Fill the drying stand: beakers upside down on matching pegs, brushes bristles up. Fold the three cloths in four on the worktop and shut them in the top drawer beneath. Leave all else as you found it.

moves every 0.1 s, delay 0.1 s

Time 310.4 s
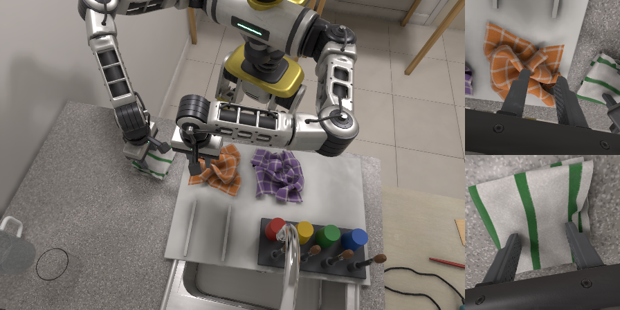C562 R442707357500600501470501405054e423622420 L484676339500600500402500522031e555631335

R499503497
R500503499
R499502500
R498502501500500500503
R496502503
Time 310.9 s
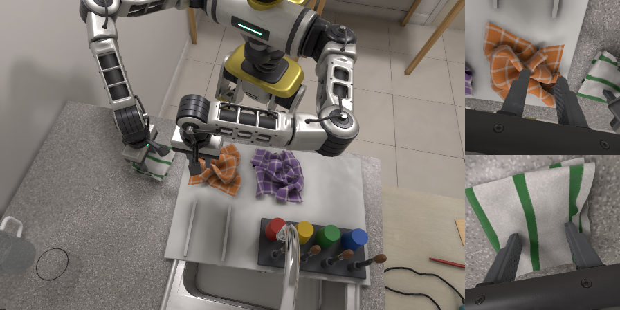C562 R442707356500600500470500405057e423623419 L484676339500600500402500522031e555631335

R494501505
R492501506
R492501507
R492501507
R492501507
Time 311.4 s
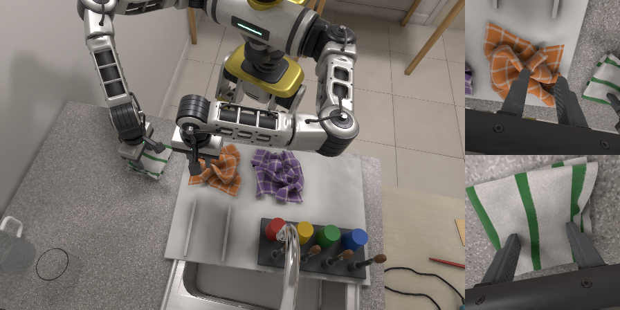C562 R438707359500600500470500405057e420623422 L484676339500600500402500522031e555631335

R494501505
R496501503
R497501502
hold
hold
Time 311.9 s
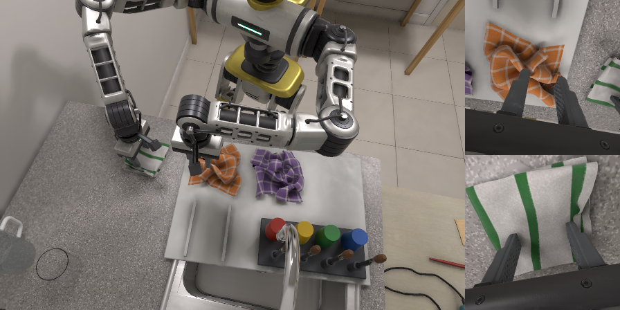C562 R436707360500600500470500405057e419623424 L484676339500600500402500522031e555631335

R500501501
hold
R500501501500500500500
R500501500499500500500
R500500500498500501500
R500500500498500501504
R499500499498500501500
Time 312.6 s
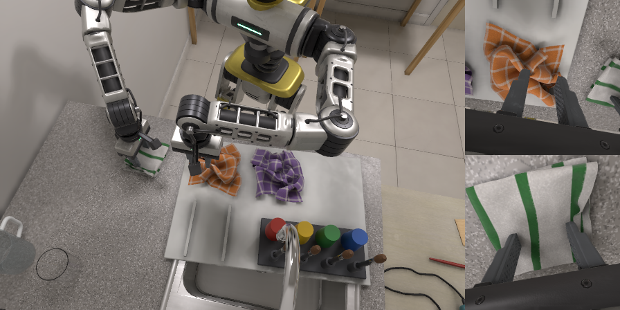C562 R436707360499600497470497405058e419622425 L484676339500600500402500522031e555631335

R499500499499500500508
R499500498
R499501497500500500506
R499501497
R499501497500500500503
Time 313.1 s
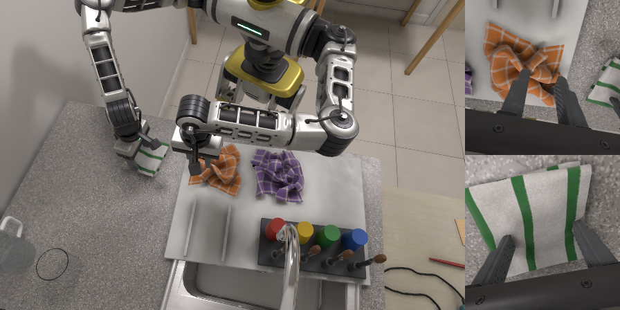C562 R435707359499600497470496405072e419623425 L484676339500600500402500522031e555631335

R499501497501500500500
R499501497
R498501499501500499500
R497501502502500499500
R492501506
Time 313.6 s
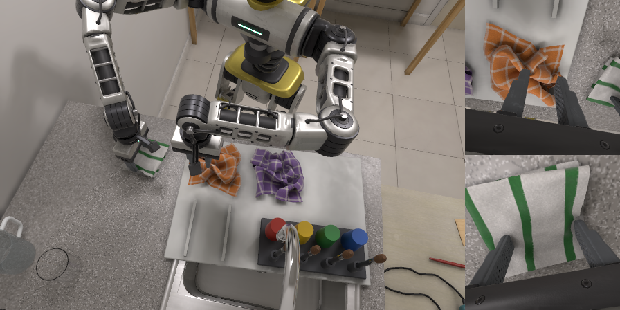C562 R435707359500600499470499405075e420624423 L484676339500600500402500522031e555631335

R488501511501499500500
R485501515
R483501516
R482501517e489505519
R481501517e489506520
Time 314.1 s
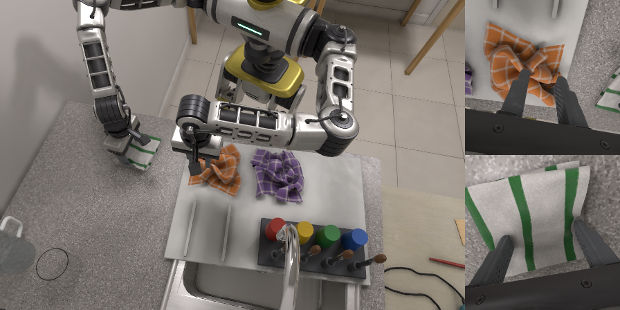C562 R426707365500600500471500404075e415624431 L484676339500600500402500522031e555631335

R481501517501499500500
R481501517
R482501517
R482501517500499500500
R481501517
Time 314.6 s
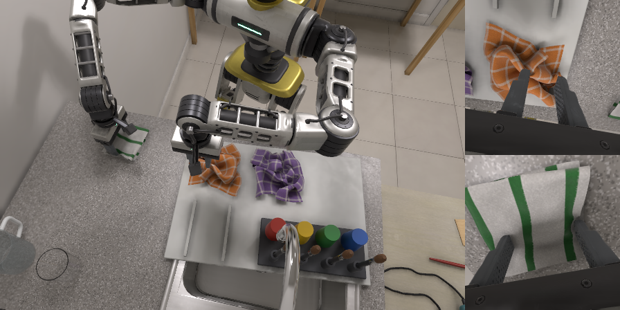C562 R416707374500600500472500404075e410626441 L484676339500600500402500522031e555631335

R481501517e493508519
R481501517e493510520
R481501518e495506518
R482501517501499500500
R482501517
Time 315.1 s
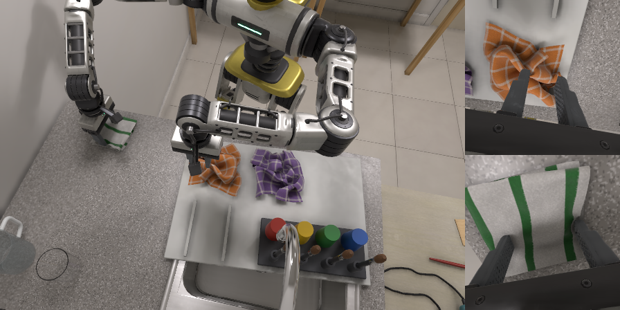C562 R406707382500600500473500404075e406628450 L484676339500600500402500522031e555631335

R481501517
R481501517
R481501517500499500500
R481501517
R481501517
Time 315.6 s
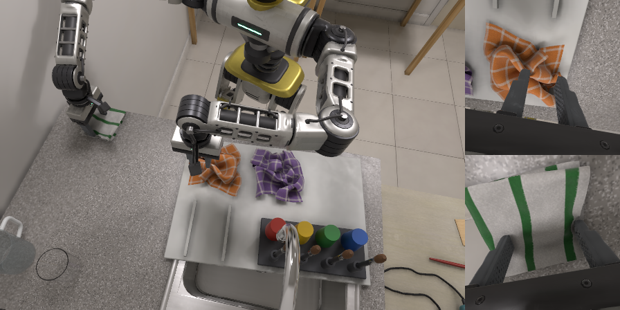C562 R395707391500600500475500403075e405630459 L484676339500600500402500522031e555631335

R482501517
R482501516501499500500
R483501515
R487501511
R491501508
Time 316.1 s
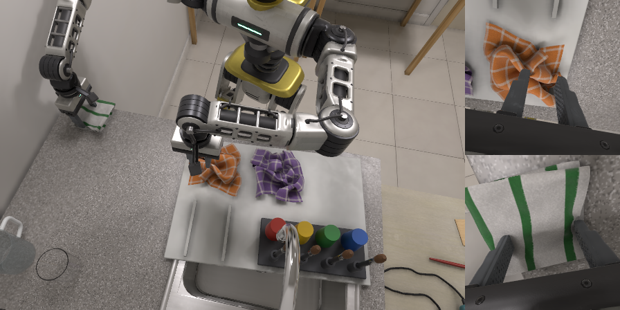C562 R386707398500600500476500403075e404632465 L484676339500600500402500522031e555631335

R496501504
hold
R499501500
hold
hold
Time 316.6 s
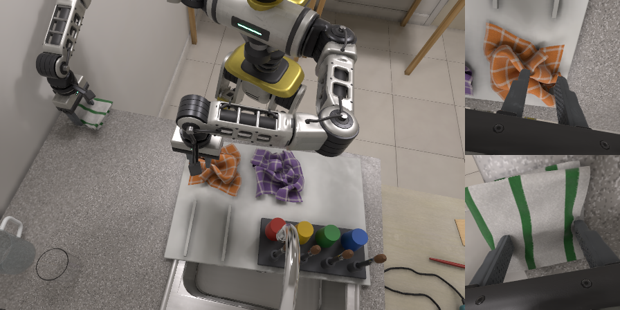C562 R385707399500600500476500403075e404632466 L484676339500600500402500522031e555631335

R500498500
R500495500
R500489499
R501483499500500500497
R503480499500498500500
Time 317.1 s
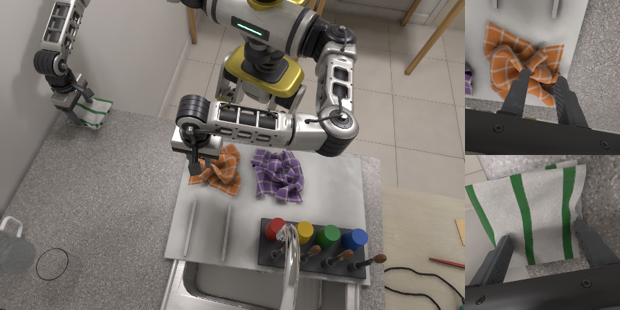C562 R385703399500600500476500403072e404630466 L484676339500600500402500522031e555631335

R507479498500496500496
R514479495500493500500
R522480493500489500491
R530482492500485500500
R534484490500483499493
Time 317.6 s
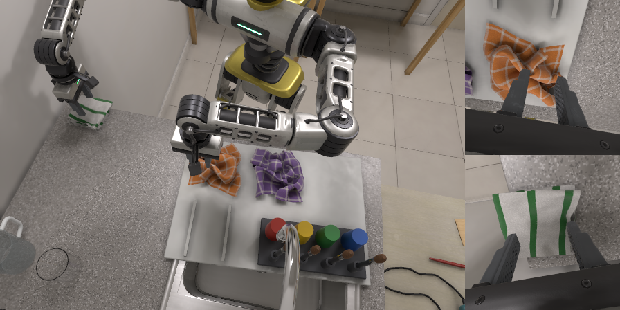C562 R395692397499600500492500400059e405627468 L484676339500600500402500522031e555631335

R536486489500482499500 L501500499
R537487489500482500497e502489492 L502501498500501500500
R537490490500482500500 L505502496500502500500
R538493490500482500500 L509502493500503500500
R539496490500482499500 L512503490500504500500
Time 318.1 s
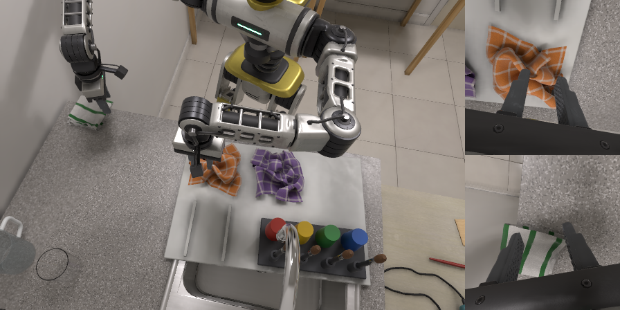C562 R415686392499600500526500404049e406623464 L486677337500600500403500525031e557632334

R539498490501481499496 L515504488500505500500
R539499490501481500500 L516504488500506500500
R539499491500482500500 L516504487500506500500
R539498491499482499500e505490480 L516504487500506500500
R539498490500482499497e506490477 L516504487500507500500
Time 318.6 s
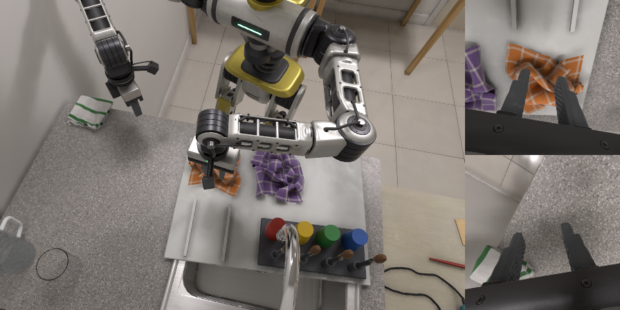C562 R437685388500600500558500419045e408619454 L495679331500600500406500535031e566634333

R539498490500482500500 L517504487500507499500
R539499490500481500500 L516504487500506499500
R538499490500481499500 L514503489500505500500
R539499490500482499497 L512503490500504500500
R539499490500482500500e514492470 L509502493500503500500
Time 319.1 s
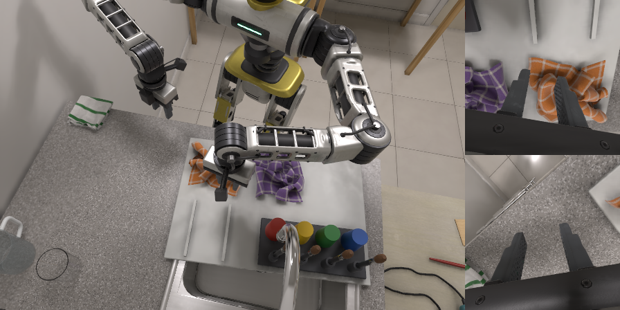C562 R458684384500600500583500444039e413616439 L503681325500600500411500545031e574635332

R539498490500482500500 L506501496500502500500
R539498490500482500500
R538499490500481499496 L500500499
R538499490500481499500
R539499490500482500500 L500500500
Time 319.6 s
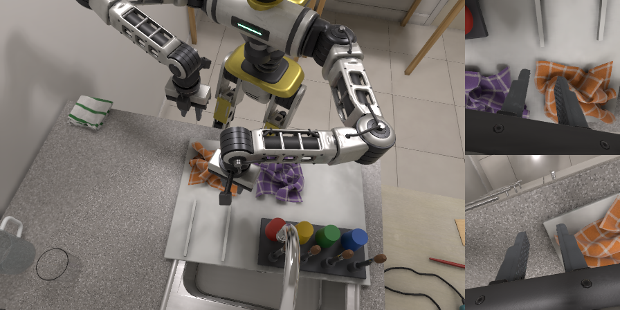C562 R480683380500600501597500476035e424614423 L505681324500600500411500546031e576636332

R539498490500482500500
R538498490500482499500e525498474
R535499491500484499500
R530499492499486500497
R522499495499490500500
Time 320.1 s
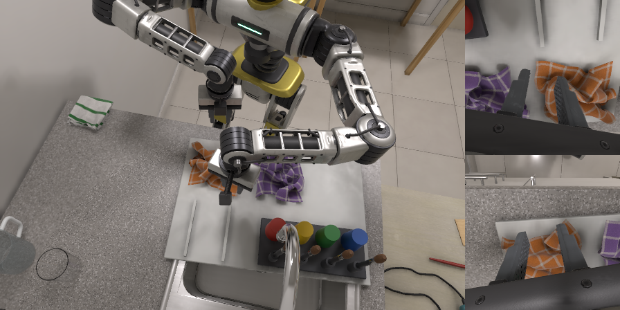C562 R500682376500600500600500507035e438614410 L505681324500600500411500546031e576635332

R513499497500494500500
R506500499500497499500
hold
hold
hold
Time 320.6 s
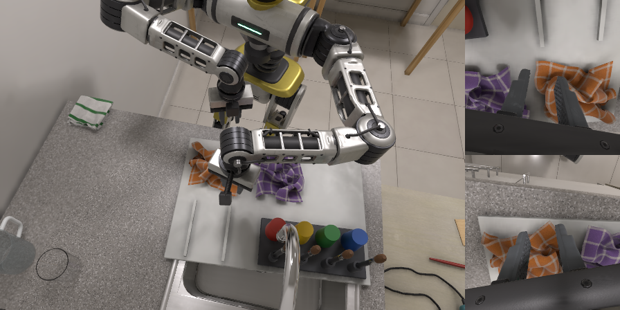C562 R503682375500600500599500513032e440615408 L505681324500600500411500546031e576636332

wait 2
R500502498500498500500 L501503501
R501505496500496500500 L501506501500499500500
R501509495500494500500 L502510502500497500500
R502512493500491500500 L503513504500496500500
R503514492500489500500 L503515505500496500500
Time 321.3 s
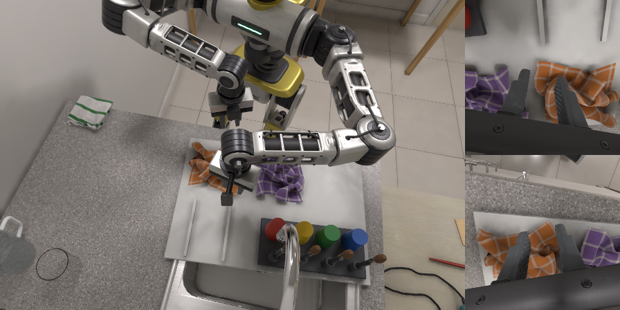C562 R504686373500600500598500522032e441617406 L505685325500600500410500543031e577637332

R503514491500489500500 L503515505500496500500
R502515492500489500500 L503516505500496500500e503504500
R502515491500489500500 L503516505500495500500e504503500
R503514492500489500500 L503515505500495500500
R502514492500489500500 L503516504500496500500
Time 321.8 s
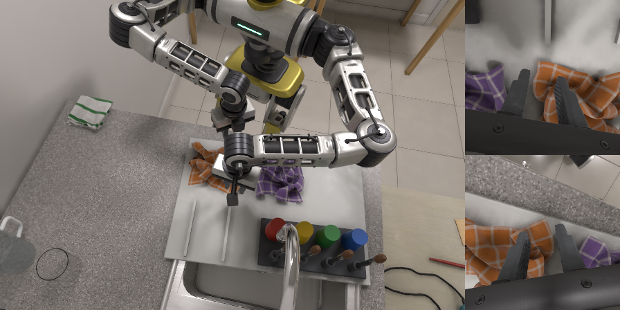C562 R506694369500600501591500542032e444623402 L507694328500600500406500535031e579640333

R502515494500492500500 L503516503500497500500
R501515495499494500500 L502515503500498500500
R501514497 L501514502
R500514499500499500500 L500515501
R500513500e504503497 L500513500
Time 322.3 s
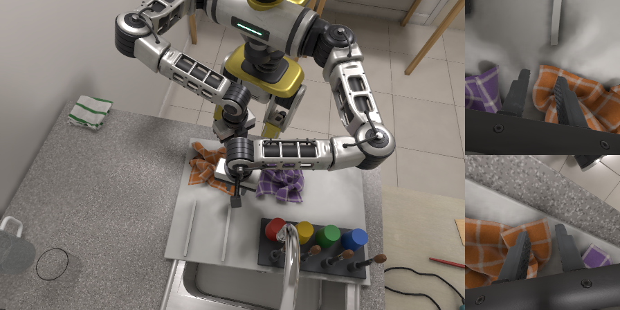C562 R506702366500600500586500551032e445628400 L508702329500600500405500532031e580644333

R500511500e503501498 L500511500
R500508500e501502499 L500508500
R500506500e500505499 L500506500
R500505501 L500504500
L500505499
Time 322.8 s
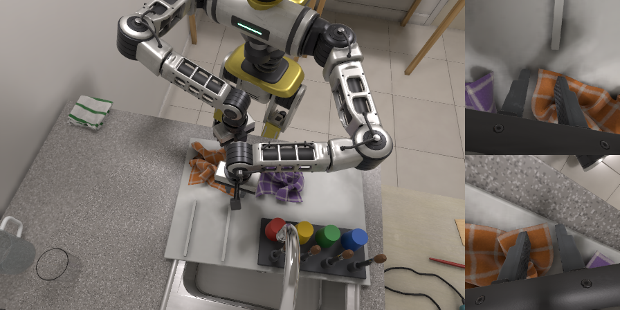C562 R506705366500600500586500551032e446629400 L508705329500600499405500532031e580645333

hold
hold
R500504500501500499492 L501504500501500499493
R500503500501500499486 L501503500500499499487
L500502499
R501503501501500500493 L501502499500500499493
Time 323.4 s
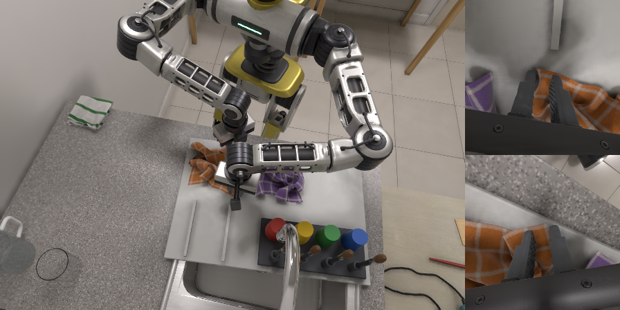C562 R506705366500600499586501551019e446629400 L508705329500600500405500532018e580645333

hold
hold
R500503501501500499496 L501502500500500500497
L501502500500500500497
L500502499500500500497
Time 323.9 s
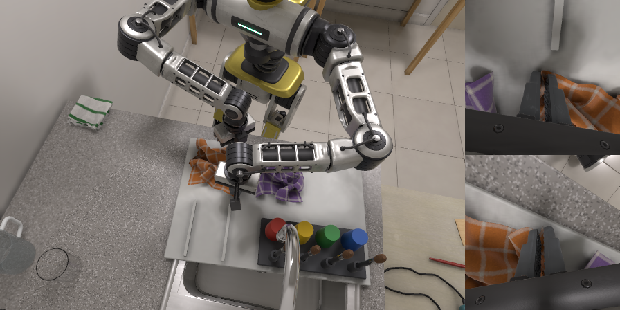C562 R506705366499600500586501551006e446629400 L508705329500600500405500532007e580645333

hold
L500502500500500499506
hold
hold
hold
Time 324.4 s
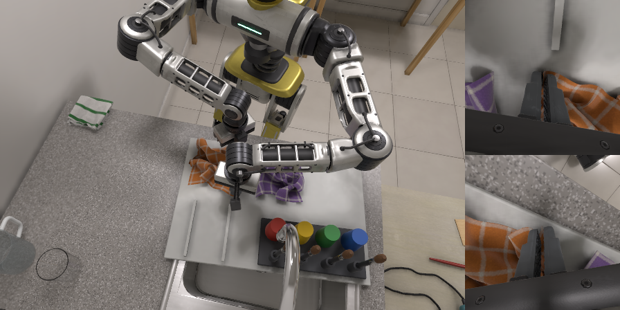C562 R506705366499600500586500551006e446629400 L508705329500600500405500532006e579645333

R500503501500500499495 L500502500500500500495
hold
hold
R500503500501500500500
hold
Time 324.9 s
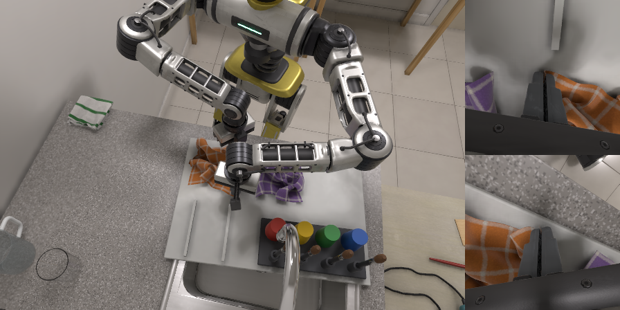C562 R506705366500600500586500551002e446629400 L508705329500600500405500532002e579645333

hold
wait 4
R500501501500501500500 L500500500
R500498501500502500500 L500498500
R500493502500504500500 L499492500500499500500
R501487502500507500500 L498487500
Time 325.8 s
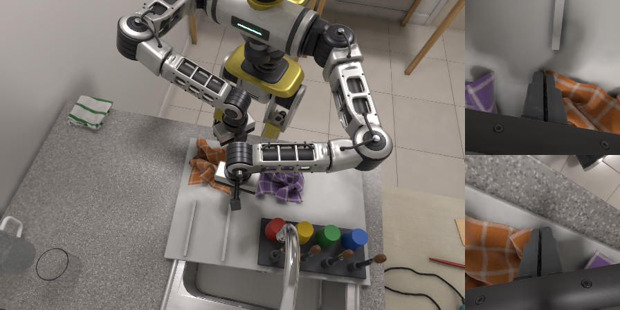C562 R506704367500600500588500548002e446628400 L508704329500600500405500531002e579645333

R501484502500508500500 L497484501500499500500
R501482503501509499500 L497482501
R500480503500510499500 L497481501500498500500
R500480504500510500500 L496479501
R498479506500509501500 L493478502500498500500
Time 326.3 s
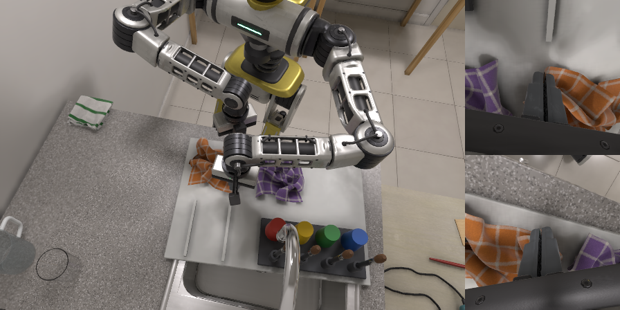C562 R506694368500600500595500532002e445623402 L506694329500600500404500529002e578641332

R496477509500510500500 L490477503
R494474511500510500500 L488475505500498500500e486485501
R494473512500510500500e493481512 L487473505500498500500
R494473513501511500500e493480513 L486473506500498500500
R493473512501511500500 L485473505500498500500
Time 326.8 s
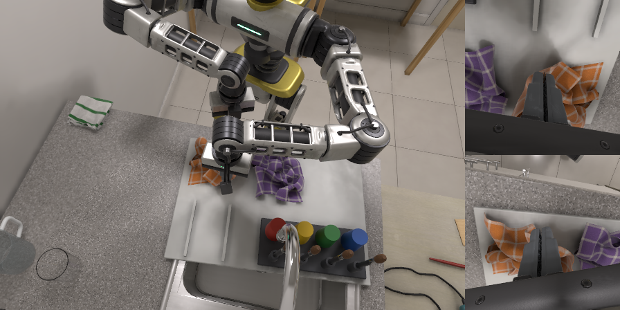C562 R503679374500600500599500514002e441613408 L499680331500600500403500525002e571633333

R493474513500510500500 L485474505500498500500
R492473513500510500500 L485473505500498500500
R492473513500510500500 L485473506
R490474512500510500500 L484474506500499501500
R488475511500508500500 L482475506501499502500
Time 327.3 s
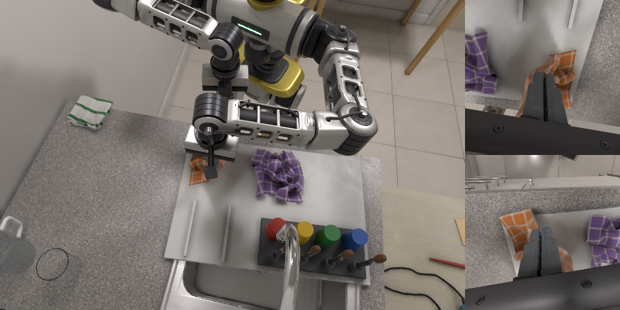C562 R499665381500600500600500495002e436606416 L491665334500600500403500523002e561626334

R486476511501507500500 L481476507501499502500
R483477512501506500500e490489520 L479477507501499503500
R482478511500505500500 L478478507501499504500
R482478511500504500500 L478478507501500504500
R482478511500504500500 L478478507500500503500
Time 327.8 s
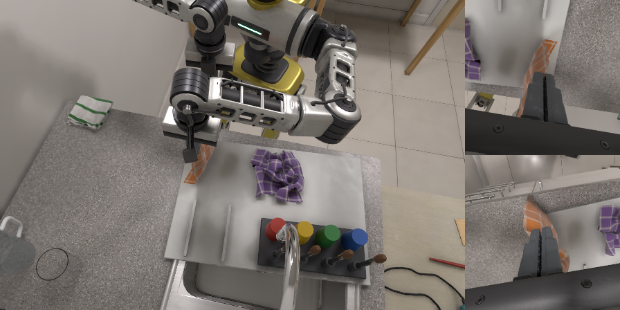C562 R489652387500600500599500484002e429601426 L479652337494600502403494522002e551621338

R483480510500504500500 L480480506500500503500
R486484508500504500500 L484484505501500503500
R490489505 L489489503
R494493503 L493492502500500501500
R497496502501501501500 L496496501500500501500
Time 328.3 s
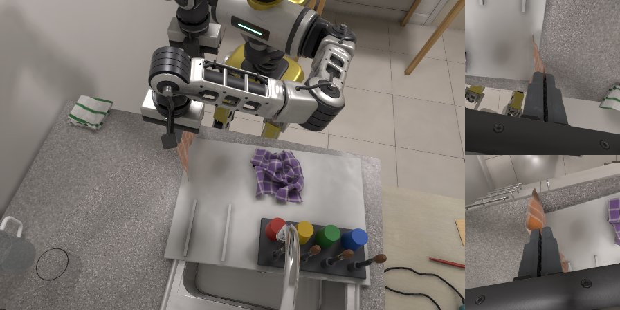C562 R482644390500600500598500479002e425600433 L471644339490600502403490522002e543617342

hold
hold
hold
hold
hold
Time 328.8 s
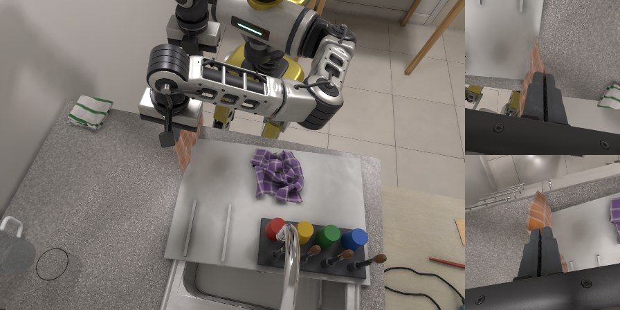C562 R482644390500600501598501478002e426600433 L471644339490599503403490522002e543617342

hold
hold
hold
hold
hold
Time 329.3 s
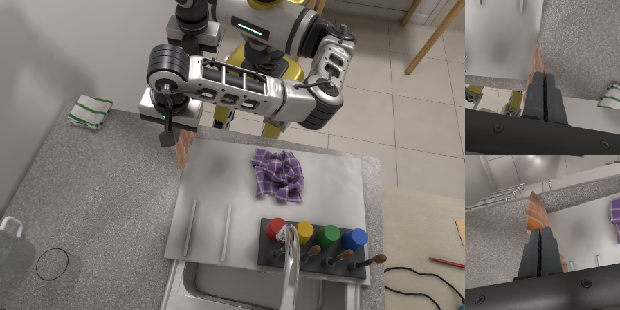C562 R482644390500600501598501478002e426600433 L471644339490599503403490522002e543617342

hold
hold
hold
hold
hold
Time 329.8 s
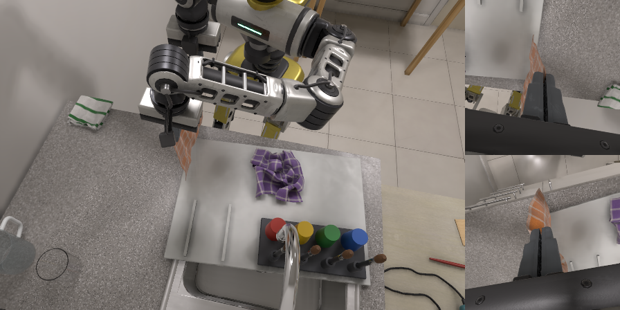C562 R482644390500600501598501478002e426600433 L471644339490599503403490522002e543617342

hold
hold
hold
hold
hold
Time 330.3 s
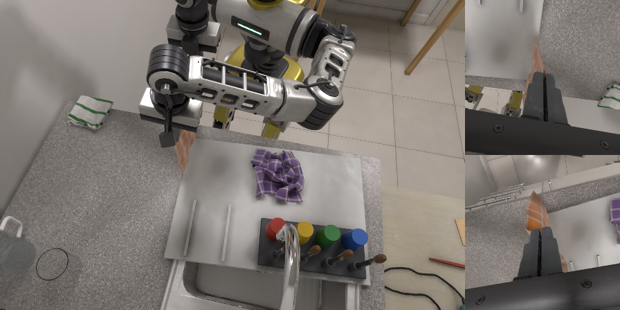C562 R482644390500600501598501478002e426600433 L471644339490599503403490522002e543617342

hold
hold
hold
hold
hold
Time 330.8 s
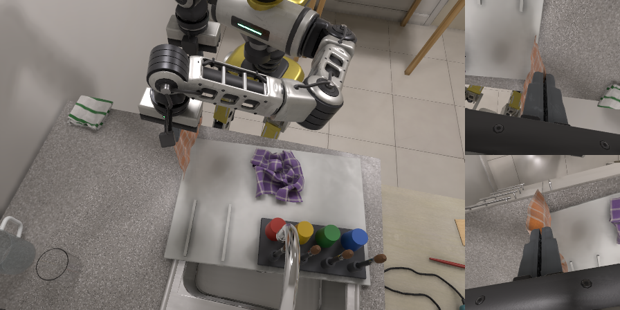C562 R482644390500600501598501478002e426600433 L471644339490599503403490522002e543617342

hold
hold
hold
hold
hold
R497500501 L497500501500500501500
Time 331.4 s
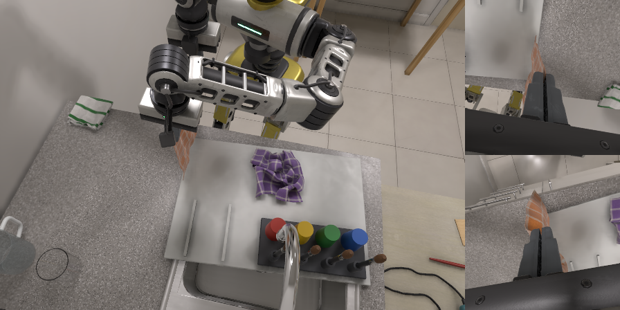C562 R482644390500600501598501478002e426600433 L471644339490599503403490522002e543617342

R493500502 L493501502500500502500
R486501504e492503512 L486501504501500504500
R480501505e489504516 L480501506502500505500
R476501507 L476501507502500506500
R473501507 L473501507502500508500
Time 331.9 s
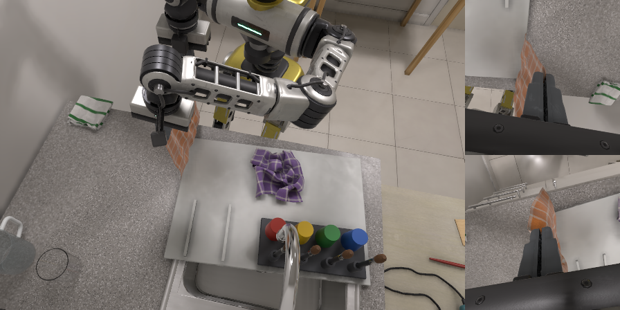C562 R474644392500600501598500478002e421602439 L463645341483598504404482522002e539618344

R472501507 L472501507502500508500e488501507
R472501508 L472501508502500508500e486500508
R473501508 L472501508502500508500e487502508
R472501508 L472501507502499508500
R472501508 L472501507502499508500
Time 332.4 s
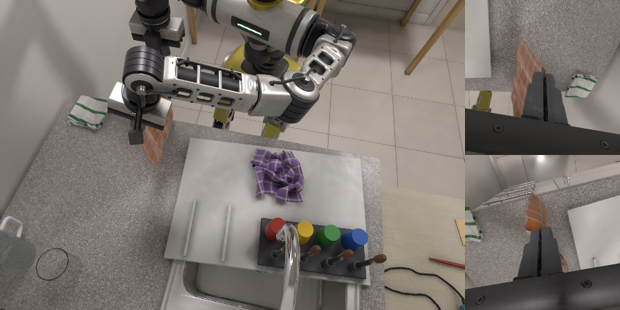C562 R458645395500600501598500478002e414608449 L447645344469595507408468520002e531619348

R472501508 L472501508502500508500
R472501507 L472501508502500508500
R473501507e494508519 L473501507502500507500
R475501507e496506518 L474502507502500507500
R477502507 L477502507501500507500
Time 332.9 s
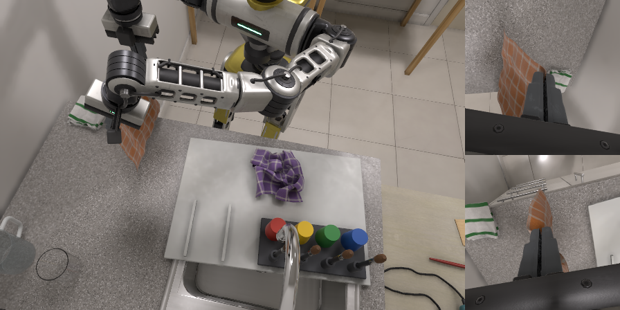C562 R443646399500600501598500478002e410613458 L432646348456589510413455519002e523621354

R483504505 L483503504501500505500
R489506503 L489505502501500503500
R495508501 L495508501
R500509500 L499509501
R504510499 L504510499
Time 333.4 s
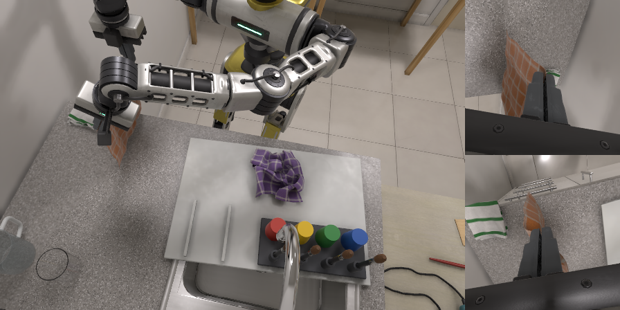C562 R438649400500600501598501478002e408616461 L427649349451587511415450519002e521624355

R507511498 L507511498499500498500
R510512497 L510512497499500497500
R512513497 L512514497499500496500
R513514496 L514515495499500496500e508501490
R514514496 L514514496499500496500e510502490
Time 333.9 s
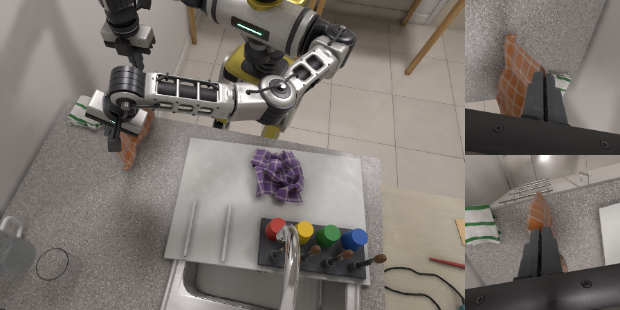C562 R444656399499600501598501478002e408617459 L432657348456589510413455520002e525627351

R514514496 L514513496499500496500
R514514496499500499500 L514514496499500495500
R514514496 L514515496499500495500
R514514497 L514514496499500496500
R514514496 L514514496499500496500
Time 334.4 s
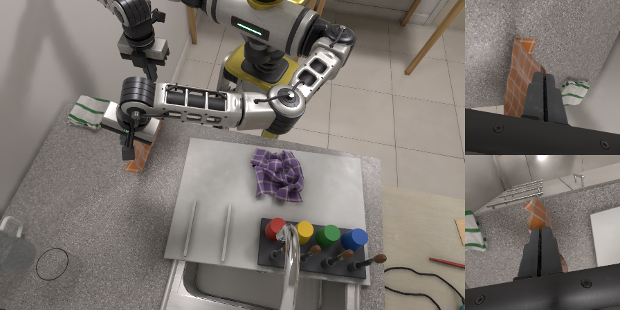C562 R451664397500600500598500478002e408618454 L440664346464593508409463520002e530630346

R514514496e502498490 L514514496499500496500
R514514496 L514514496499500495500
R514513496 L514514496499500495500
R514514496 L514514497499500496500
R514514496 L514514496499500496500
